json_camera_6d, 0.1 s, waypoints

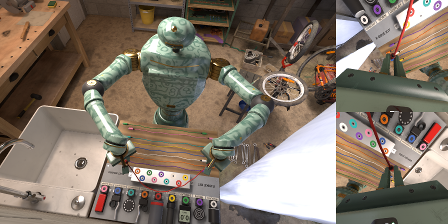R -194 222 799, -3 55 84, -81 47 -34, 11. L 195 239 803, -3 55 84, -64 -65 40, 11. Base. Camera 997, 3 -55 -83
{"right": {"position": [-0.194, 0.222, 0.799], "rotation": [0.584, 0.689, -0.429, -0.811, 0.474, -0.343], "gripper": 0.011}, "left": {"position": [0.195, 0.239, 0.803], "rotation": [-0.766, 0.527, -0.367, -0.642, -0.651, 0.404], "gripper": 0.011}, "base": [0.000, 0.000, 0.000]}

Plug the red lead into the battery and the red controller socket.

{"right": {"position": [-0.159, 0.254, 0.768], "rotation": [0.561, 0.603, -0.567, -0.826, 0.451, -0.337], "gripper": 0.000}, "left": {"position": [0.170, 0.255, 0.780], "rotation": [-0.731, 0.458, -0.506, -0.669, -0.629, 0.396], "gripper": 0.000}, "base": [0.000, 0.000, 0.001]}
